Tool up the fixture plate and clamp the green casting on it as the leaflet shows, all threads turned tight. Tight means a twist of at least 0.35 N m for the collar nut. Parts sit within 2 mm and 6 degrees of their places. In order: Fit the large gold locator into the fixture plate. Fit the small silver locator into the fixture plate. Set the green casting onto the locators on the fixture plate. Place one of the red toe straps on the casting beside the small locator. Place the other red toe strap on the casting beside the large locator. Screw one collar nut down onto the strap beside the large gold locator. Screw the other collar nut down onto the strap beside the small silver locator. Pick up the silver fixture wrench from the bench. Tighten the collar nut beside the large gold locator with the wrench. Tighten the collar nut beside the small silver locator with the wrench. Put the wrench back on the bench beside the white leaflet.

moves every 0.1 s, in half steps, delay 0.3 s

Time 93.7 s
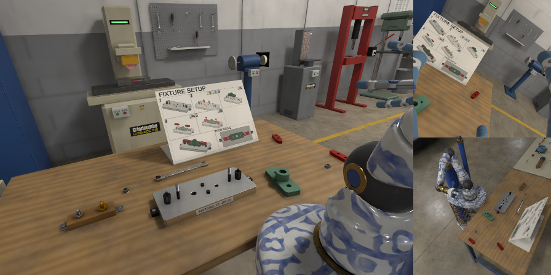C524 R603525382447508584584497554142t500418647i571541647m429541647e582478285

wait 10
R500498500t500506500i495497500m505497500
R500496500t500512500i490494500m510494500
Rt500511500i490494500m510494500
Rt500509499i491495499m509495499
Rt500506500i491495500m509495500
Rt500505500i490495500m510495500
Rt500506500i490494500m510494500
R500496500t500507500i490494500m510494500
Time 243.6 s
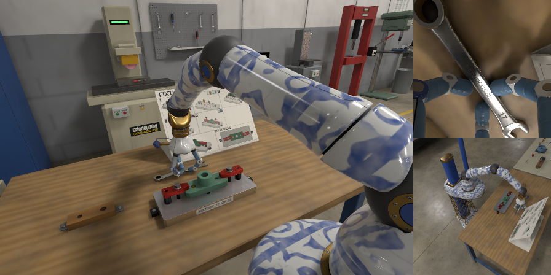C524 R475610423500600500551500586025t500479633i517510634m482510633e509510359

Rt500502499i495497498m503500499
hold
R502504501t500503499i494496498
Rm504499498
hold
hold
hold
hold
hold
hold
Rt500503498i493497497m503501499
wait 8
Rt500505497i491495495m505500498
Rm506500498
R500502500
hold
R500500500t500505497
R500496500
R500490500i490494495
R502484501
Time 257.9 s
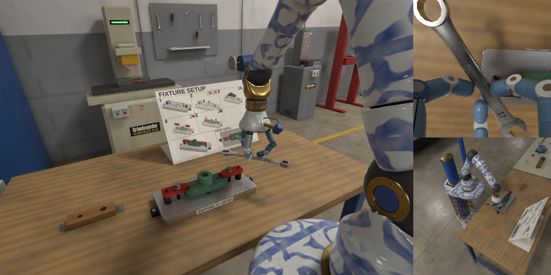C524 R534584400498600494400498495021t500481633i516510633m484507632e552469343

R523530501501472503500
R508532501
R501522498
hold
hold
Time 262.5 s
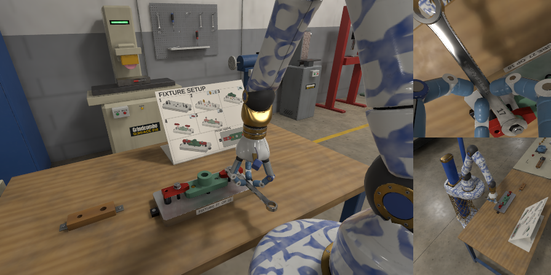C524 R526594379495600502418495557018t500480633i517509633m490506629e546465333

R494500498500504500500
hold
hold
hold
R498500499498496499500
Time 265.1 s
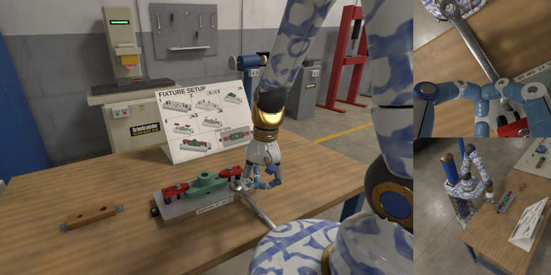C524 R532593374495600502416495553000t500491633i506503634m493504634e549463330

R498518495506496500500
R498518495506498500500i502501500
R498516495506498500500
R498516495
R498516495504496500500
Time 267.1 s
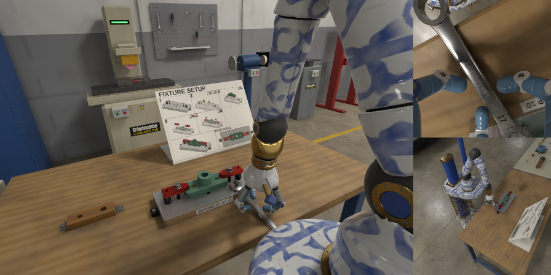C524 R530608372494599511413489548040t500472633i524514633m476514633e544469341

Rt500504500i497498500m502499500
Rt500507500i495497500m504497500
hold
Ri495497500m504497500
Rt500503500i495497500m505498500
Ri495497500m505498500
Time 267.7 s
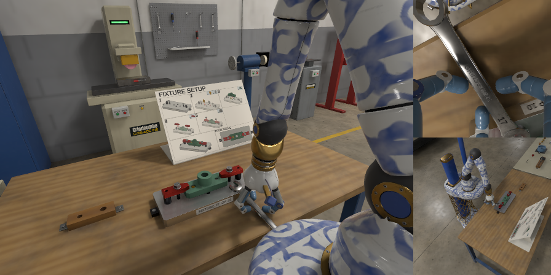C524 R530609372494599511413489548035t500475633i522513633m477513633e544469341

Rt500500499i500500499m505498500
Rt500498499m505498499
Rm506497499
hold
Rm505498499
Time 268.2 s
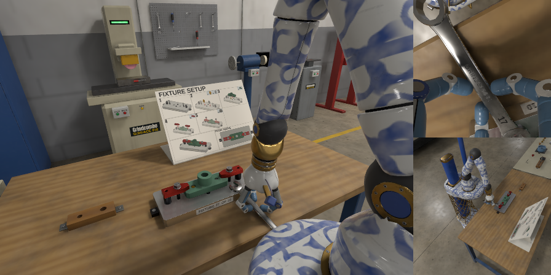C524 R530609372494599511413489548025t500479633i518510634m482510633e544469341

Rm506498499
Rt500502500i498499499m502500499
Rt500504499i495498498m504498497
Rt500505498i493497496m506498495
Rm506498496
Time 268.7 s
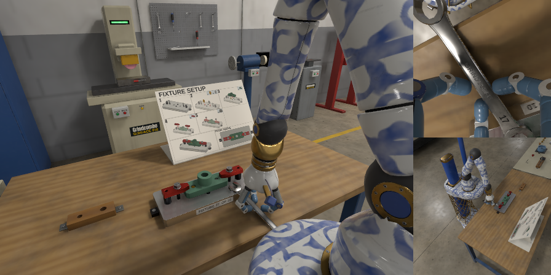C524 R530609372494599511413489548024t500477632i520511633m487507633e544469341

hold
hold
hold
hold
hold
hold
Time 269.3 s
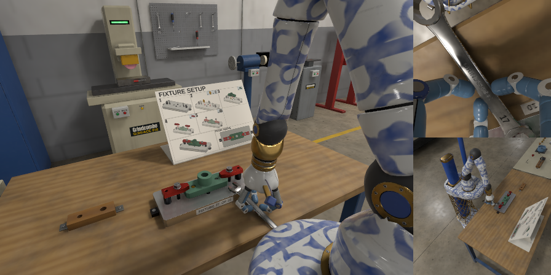C524 R530609372494599511413489548020t500482631i519510632m488505632e544469341

R500496500
R500492500
R500486500
R499482502
R499480502499500497500
R499478502495500496500
R498476504494500498500
R498478504494500498500
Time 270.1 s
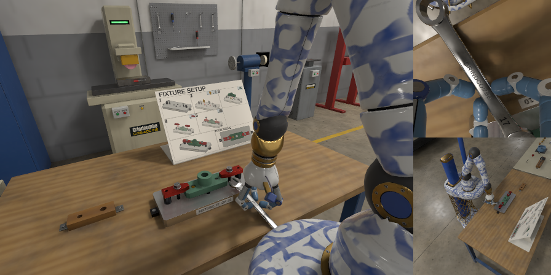C524 R530606372494599511413489548019t500482631i519510632m488505631e545468339

R501486503
R500494500
R500498500498500499500
hold
hold
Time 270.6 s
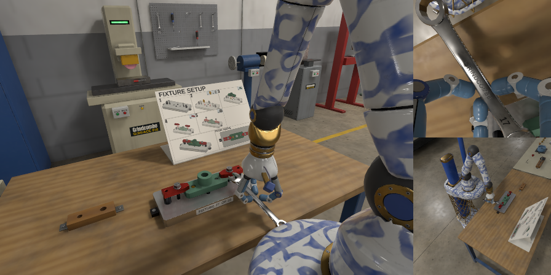C524 R530601372496600508413493548019t500482631i519510632m488505631e545465334

R500482500
R500466500
R499456502500502500500
R493454506500506500500
R472454525497524503500
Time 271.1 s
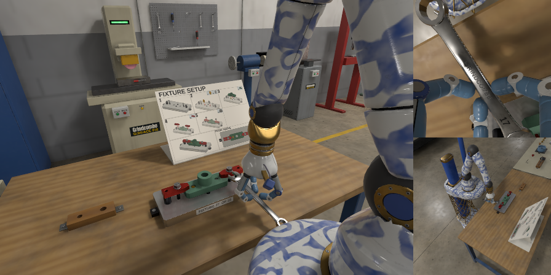C524 R530599373496600507413494548019t500482631i519510632m488505631e545465333

R450456547494544504500
R435462564491556505500
R428470570490562504500
R425478571490564504500
R423484572491564505500
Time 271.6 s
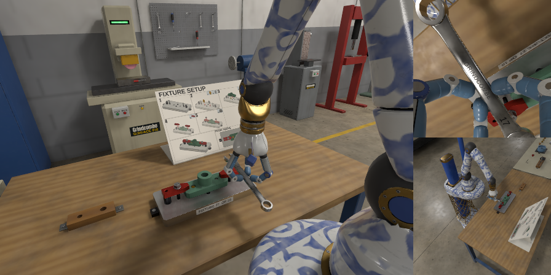C524 R524588377496600506423493563019t500482631i519510632m488505631e546462326

R424490573491566505500
R425494571490566504500
R427500572490566502500e441554547
R425508571490564502500e440562546
R424518573488564502500
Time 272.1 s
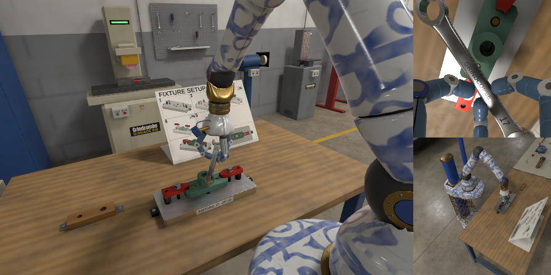C524 R502583397493600499476500597019t500482631i519510632m488505631e534470337

R427530572488564502500
R433548568491560501500
R441564558492552499500
R459570541494538500500
R479568526497522501500
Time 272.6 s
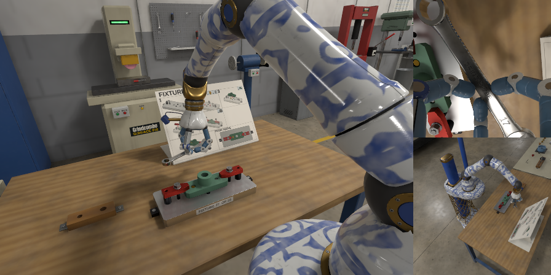C524 R484586414491599493528510595019t500482631i519510632m488505631e519488351

R493548512501510503500
R498528504
hold
R502502501
hold
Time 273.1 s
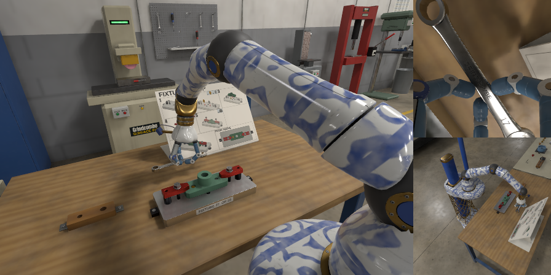C524 R475602423489599490555514582019t500482631i519510632m488505631e512508361

hold
R500508500502500501500
R500518500503500499500
R501524498503500499500
R500524500504500500500
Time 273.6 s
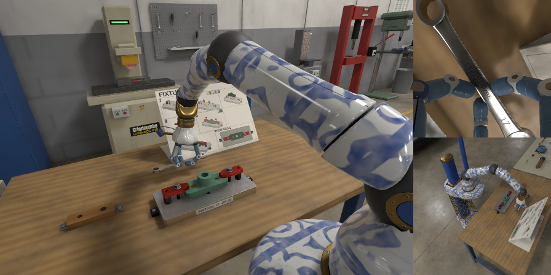C524 R475604423488599491555514582019t500482631i519510632m488505631e512508361

R501522498
R501518498503500499500
R500510500
hold
hold
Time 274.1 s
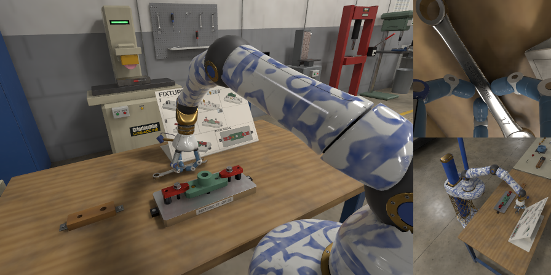C524 R475610423489599493555512583019t500482631i519510632m488505631e511510361

hold
R500500500t500499500i495499497m503501498
Rt500496501i499501499m497504500
Rt500491503i503503500m490508501
Rt500491503i505504501m489508501
Rt500493501m490507501
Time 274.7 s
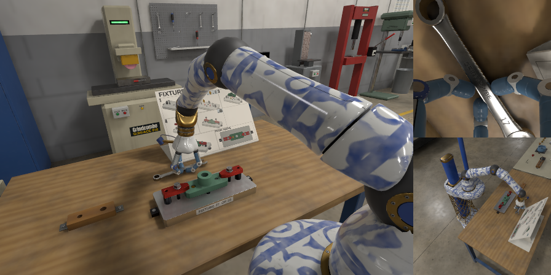C524 R474611423489599494555511583020t500482631i519510632m488505631e511511361

Rt500497499i503502500m495503500
Rm496502501
Rm497502501
hold
hold
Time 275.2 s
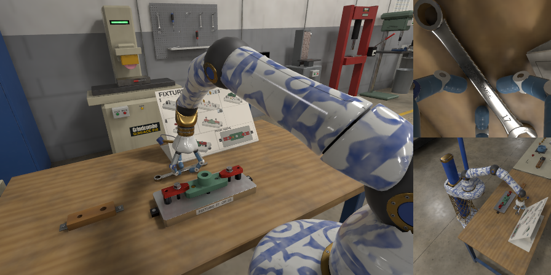C524 R474611423489599494555511583040t500471632i524514632m476513632e511511361

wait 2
R502486501
R502464501
R506434492506500502500m500500501
R514410476515502506500m501499500
R524400458528502511500
R534408443539502516500
R542424435544504518500
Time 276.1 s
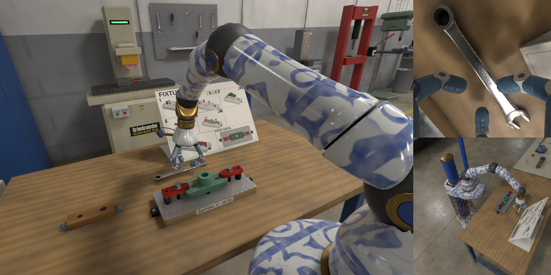C524 R475601422488599497555509583042t500471632i524514632m474515633e512505359

R545440434544504518500
R539458443538502513500
R530472458528502510500
R520484473519502506500
R513492484512502503500
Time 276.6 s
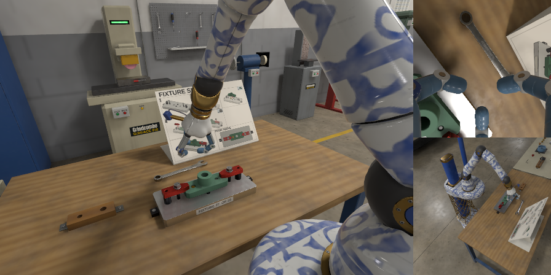C524 R484580409472590533558488581041t500471632i524514632m475514633e527472335

R506494490506500502500
R505494493506500502500
R505496493
R503498497502500501500
hold
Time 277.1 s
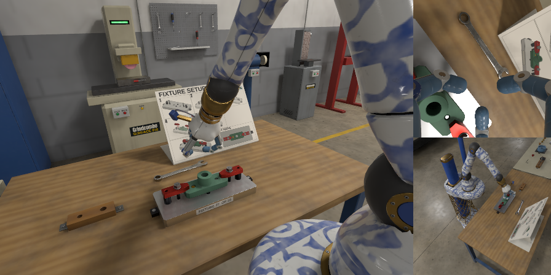C524 R488576403468583545559480578041t500471632i524514632m475514633e538465328

hold
hold
hold
R500500500
hold
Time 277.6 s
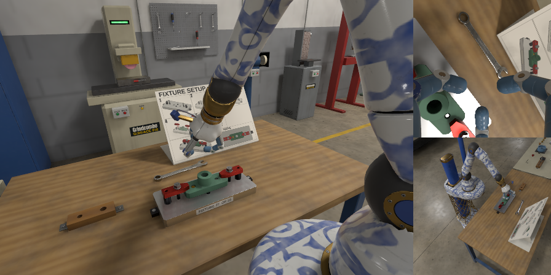C524 R489576403468582547559479578041t500471632i524514632m475514633e540464327

hold
hold
hold
hold
hold
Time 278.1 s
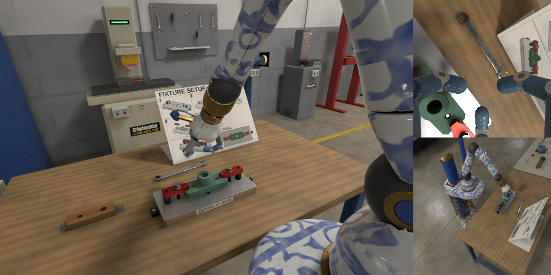C524 R489576403468582547559479578041t500471632i524514632m475514633e540464327

done
